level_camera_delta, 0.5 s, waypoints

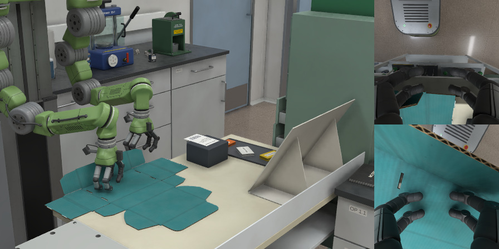R -261 786 1622, 1 100 0, 29 0 96, 46, tips 18 -31 130, 18 31 130, -18 31 130, -18 -31 130. L -172 769 1876, -2 100 -1, 67 2 74, 46, tips 18 32 131, 18 -31 131, -18 -31 131, -18 31 130. Base. Camera 1607, 0 33 94, 100 0 0

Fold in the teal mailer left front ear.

R498508500500500501501t500499501i500500502m500501501r500499502 L544494437488500510499t500500499i500500500m500500500r500500500 B500500500
